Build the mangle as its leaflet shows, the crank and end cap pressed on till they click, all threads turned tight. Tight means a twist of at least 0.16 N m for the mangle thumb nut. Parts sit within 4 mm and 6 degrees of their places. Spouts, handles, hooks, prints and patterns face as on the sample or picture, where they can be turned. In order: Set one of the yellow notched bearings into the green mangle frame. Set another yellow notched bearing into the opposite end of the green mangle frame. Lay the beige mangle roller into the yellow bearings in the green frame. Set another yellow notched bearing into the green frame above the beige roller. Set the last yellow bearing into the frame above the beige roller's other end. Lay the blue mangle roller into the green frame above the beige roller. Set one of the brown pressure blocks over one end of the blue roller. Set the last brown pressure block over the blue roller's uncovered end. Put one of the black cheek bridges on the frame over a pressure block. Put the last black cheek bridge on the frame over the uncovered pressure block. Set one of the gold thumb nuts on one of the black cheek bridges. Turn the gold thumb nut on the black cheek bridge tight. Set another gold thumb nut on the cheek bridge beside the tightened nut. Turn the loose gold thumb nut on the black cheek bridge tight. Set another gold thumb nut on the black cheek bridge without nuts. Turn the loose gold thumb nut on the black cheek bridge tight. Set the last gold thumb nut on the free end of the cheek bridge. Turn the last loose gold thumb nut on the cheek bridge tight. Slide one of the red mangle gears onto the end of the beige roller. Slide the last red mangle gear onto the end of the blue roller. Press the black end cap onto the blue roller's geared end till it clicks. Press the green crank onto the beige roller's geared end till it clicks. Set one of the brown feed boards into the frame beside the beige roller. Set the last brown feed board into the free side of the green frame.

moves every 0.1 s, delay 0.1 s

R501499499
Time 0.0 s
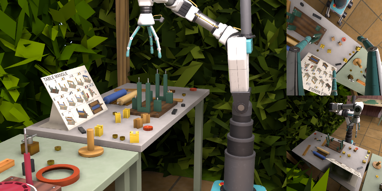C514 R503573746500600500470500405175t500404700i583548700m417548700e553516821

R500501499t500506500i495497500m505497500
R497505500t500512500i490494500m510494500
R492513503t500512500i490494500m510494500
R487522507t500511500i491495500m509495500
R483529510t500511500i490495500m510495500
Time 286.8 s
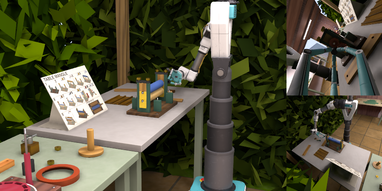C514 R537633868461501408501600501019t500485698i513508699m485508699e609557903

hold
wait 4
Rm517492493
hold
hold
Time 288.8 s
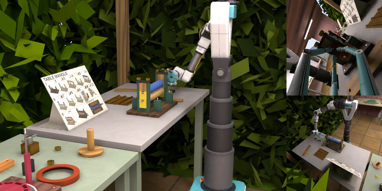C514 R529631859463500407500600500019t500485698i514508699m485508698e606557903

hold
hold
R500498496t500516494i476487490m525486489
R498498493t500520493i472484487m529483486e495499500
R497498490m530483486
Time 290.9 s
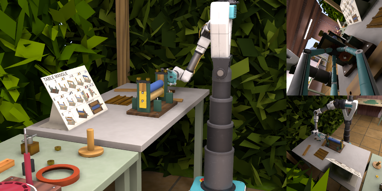C514 R529631858463500407500600500018t500486697i513508698m485508698e606557903

Rt500515495i476487490m523486490
Rt500518494i473486488m526484489
Rt500521493i470484486m529483487
R502499501
R503499502t500520492m529482486
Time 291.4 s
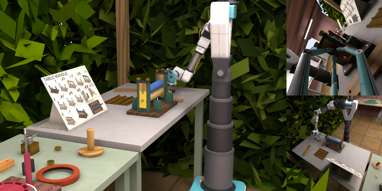C514 R529631859463500407500600500018t500486698i513508699m485508698e606557903

R503499503
hold
hold
hold
R502499501
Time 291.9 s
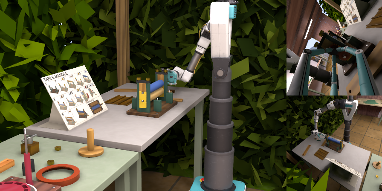C514 R529631859463500407500600500018t500486698i513508699m485508698e606557903

R501499498
R500499496i470485485m528481486
R499499495t500515495i477489490m522486491
Rt500505499i492496498m508495498
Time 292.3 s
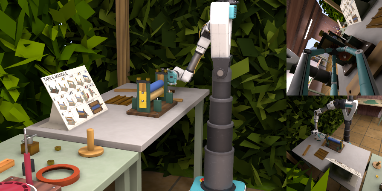C514 R529631858463500407500600500018t500486698i513509698m484507698e606557903

Rt500499500i501500500m500501500
Rt500499500i502500500m500502500
Rt500499500i502501500m499502500
Rt500499500m499501500
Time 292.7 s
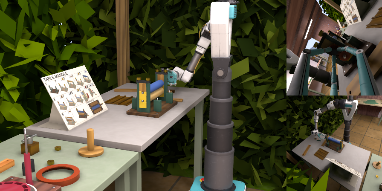C514 R529631858463500407500600500024t500483698i516509699m483509699e606557903

Rt500499500m499501500
Ri501500500
R501498498
Rm501500500
Rt500498500i502501500m500501500
Rt500497501m499501500
Rt500496501i502501500
Rm499501501
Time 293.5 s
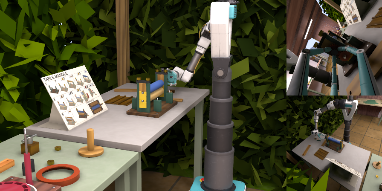C514 R529631858463500407500600500028t500480699i518510699m482510699e606557903

hold
R502499502
R504499507
R506497512502500500500t500496501i503502501m497502500
R508494514504500500500
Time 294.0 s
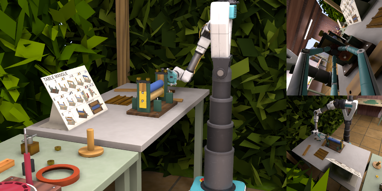C514 R529631859463500407500600500031t500478699i519511699m481511700e607557903

R507487512509501500500t500497500i503502500
R505478506514501501500
R502469502519501501500
R502462499522501501500
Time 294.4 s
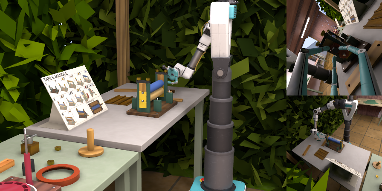C514 R531627863462512408500599513038t500475699i522513699m478513700e614548906

R502461497520501500500
R501465496516500500500
R500474496511500500500
R499484497
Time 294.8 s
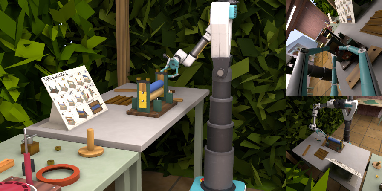C514 R531618863461529412500595532038t500475699i522513699m478513700e627536907

R500492498
hold
hold
hold
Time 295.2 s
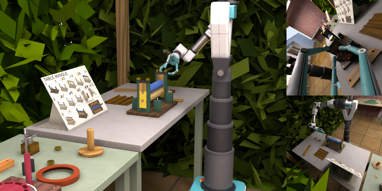C514 R531615863461532414499594535038t500475699i522513699m478513700e628535907

B501499499
R501498498 B506495490
B516487474
B527478456
B535471443
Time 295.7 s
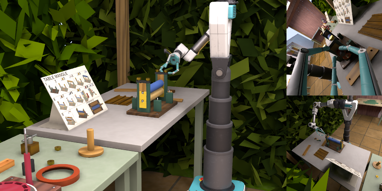C514 R533614869457532416501594535038t500475699i522513699m478513700e633535911

B539467435
B540466434
B536470441
B528478454
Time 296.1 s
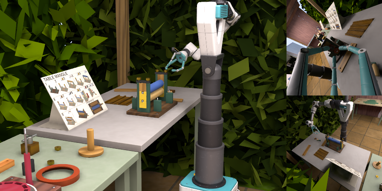C514 R545615903441532426508594534038t500475699i522513699m478513700e649535921

B517488471
hold
R500496495501500500500 B498501504
B491504514
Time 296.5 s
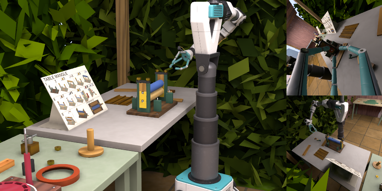C514 R547615910438532429509594534038t500475699i522513699m478513700e654534923

B489505516
hold
R499499499
hold
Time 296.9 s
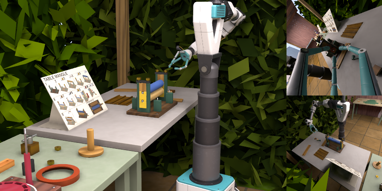C514 R545614904440532427508594535038t500475699i522513699m478513700e651534922

hold
hold
hold
hold
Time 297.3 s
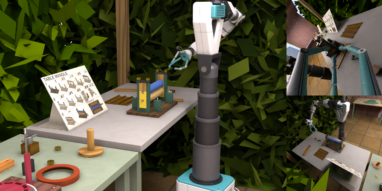C514 R546614905440532427508594534038t500475699i522513699m478513700e651535922

hold
hold
hold
hold
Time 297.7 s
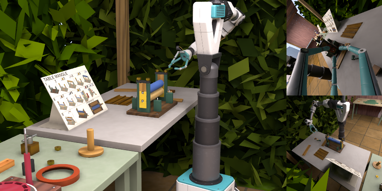C514 R545614905440532427508594534038t500475699i522513699m478513700e651534922

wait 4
R500502498e500506500
R500509498e500515499
R500518498e502526498
R501526499e502534498
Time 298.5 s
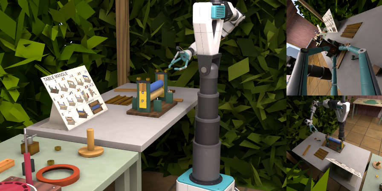C514 R545616905440532427508594534038t500475699i522513699m478513700e652538922

R501534499e501540498
R501498500
hold
hold
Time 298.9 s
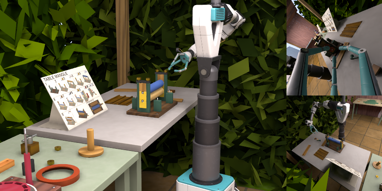C514 R545618905440532427508594534038t500475699i522513699m478513700e652539922

R500499499
hold
R500498498501500500500
R500496498502500500500
R499493497504500499500
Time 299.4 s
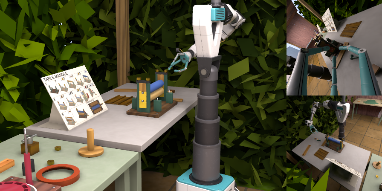C514 R545618905440532427508593535038t500475699i522513699m478513700e652539922

R498496495510500498500
R496503492515500496500
R495510490520499494500
R493514489522499493500
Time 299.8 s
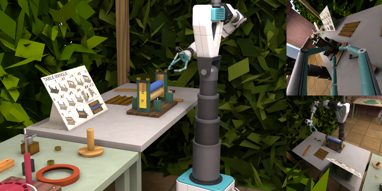C514 R544619904441542431510589545038t500475699i522513699m478513700e655536921

R492517489523499493500
R493519488524499493500
R492522487524498493500
R490525486523498492500
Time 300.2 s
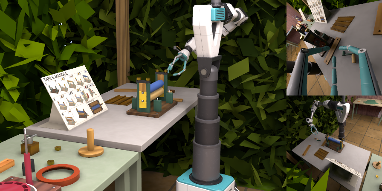C514 R542626901446562444516573566038t500475699i522513699m478513700e656534920

R489530485523497492500
R488533484523497491500
R489531483523497491500
R489528483523497491500
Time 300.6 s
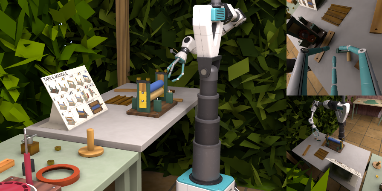C514 R539638898454579461519552583038t500475699i522513699m478513700e650538923

R489524484522497491500
R490521486522497491500
R491520490519497492500
R493518492515498494500
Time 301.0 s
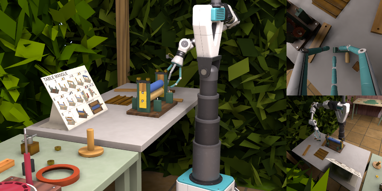C514 R537647894463591480520529594038t500475699i522513699m478513700e640542926

R496514495510499496500
R499508497
hold
hold
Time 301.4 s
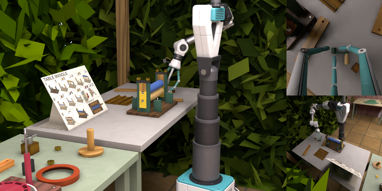C514 R535651894467594490520517596038t500475699i522513699m478513700e634544927

R500500498
hold
hold
hold
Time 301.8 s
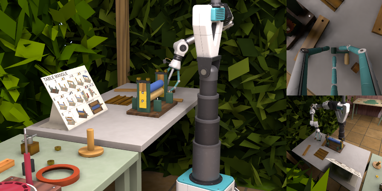C514 R535652893467594490520517597038t500475699i522513699m478513700e634544927

hold
R500502498
R500507498
R500514497e494503501
R500518497
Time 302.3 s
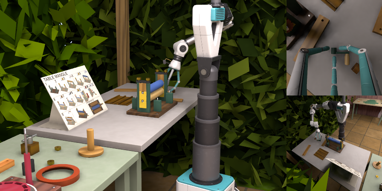C514 R535654893467594490520517597038t500475699i522513699m478513700e633545928

R500518498
R500514498
hold
hold
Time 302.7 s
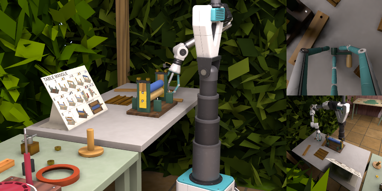C514 R535659893467594490520517596038t500475699i522513699m478513700e631546928

R500501499
Rt500502500i498499500m503498500
Rt500508500i493496500m508495500
R500499498t500512500i490494500m510494500
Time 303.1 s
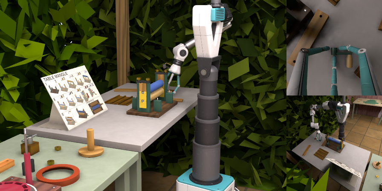C514 R535660893467594490520517597032t500477699i520512699m481511700e631547928

Rt500512500i490494500m510494500
Rt500501500i496498500m501499500
Rt500504498i495496498m507495497
Rt500509496i488492495m514492494
Rt500515495i483490493m519489492
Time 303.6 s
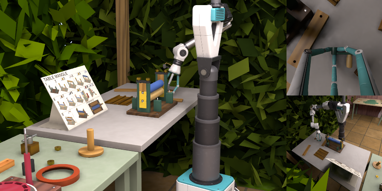C514 R535660893467594490520517597021t500483700i515508700m486508700e631547928

Rt500514495
Ri483491493
Ri483490493
Rt500512496
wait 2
R500493499
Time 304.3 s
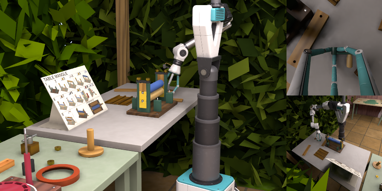C514 R535660893467594490520517597019t500485699i514508700m487508699e631547928

R500486498500498499500
R500481495501493499500
R501480491501486499500
R501481488501481498500
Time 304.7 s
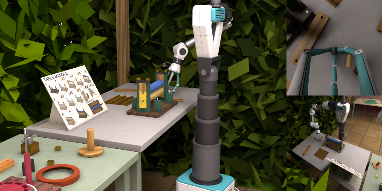C514 R535656893468594489516517597019t500485699i514509700m487508700e632545928

R501483486501477498500
R500485485501476498500
R500485484500475499500
R500485483500476500500
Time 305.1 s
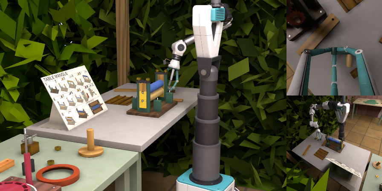C514 R536651888473595483492516598019t500485699i514509700m487508700e630544928

R501485483499476500500
R501484483499475500500
R501484483499475500500
R501485484499475501500
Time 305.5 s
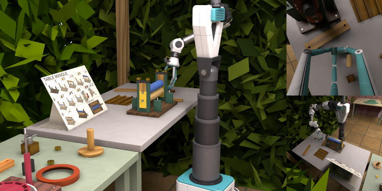C514 R537646883480595475465516592019t500485699i514509700m487508700e628544929

R500486483498476502500
R499488483498480502500e491498501
R498491482498485501500
R497494486499491501500
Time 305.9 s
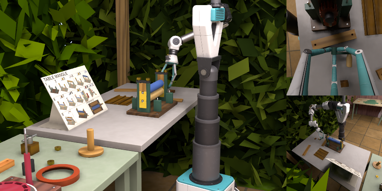C514 R537642877485594469442517580019t500485699i514509700m487508700e625543929

R498496490
hold
hold
hold
